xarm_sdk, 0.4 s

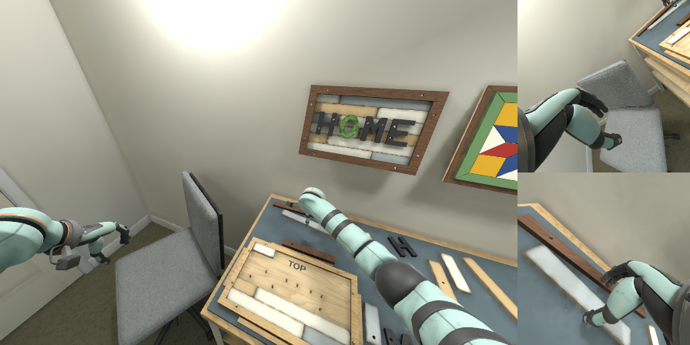R 666 -221 51, 1 -1 -100, 84 -54 2, 58, tips 13 4 104, 18 74 106, 3 75 105. L 411 369 206, 0 0 -100, -98 17 0, 42, tips 13 -12 105, 18 -67 105, 4 -67 105. Base. Head 0 27. Camera 136 1 620, 84 0 -54, 0 -100 0
right.set_servo_cartesian([665.8, -220.8, 51.0, 178.9, 0.2, 57.1])
right.set_gripper_position(609)
right.move_thumb(12.6, 4.0, 104.4)
right.move_index(18.0, 74.3, 105.6)
right.move_middle(2.9, 74.5, 105.0)
left.set_servo_cartesian([410.9, 368.5, 206.0, 179.9, 0.1, -100.0])
left.set_gripper_position(443)
left.move_thumb(12.7, -11.9, 104.5)
left.move_index(17.5, -66.5, 104.9)
left.move_middle(3.6, -66.6, 105.0)
base.move(0.0, 0.0, 0.0)
head.move(-0.1, 27.2)

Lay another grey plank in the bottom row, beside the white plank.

right.set_servo_cartesian([666.8, -221.7, 48.6, 178.6, 0.2, 57.3])
right.set_gripper_position(612)
right.move_thumb(12.7, 3.8, 104.3)
right.move_index(18.0, 74.5, 105.6)
right.move_middle(3.0, 74.7, 105.0)
left.set_servo_cartesian([410.6, 368.9, 205.9, 179.9, 0.0, -100.0])
left.set_gripper_position(444)
left.move_thumb(12.6, -12.1, 104.5)
left.move_index(17.5, -66.6, 104.8)
left.move_middle(3.6, -66.4, 105.0)
head.move(0.0, 27.3)
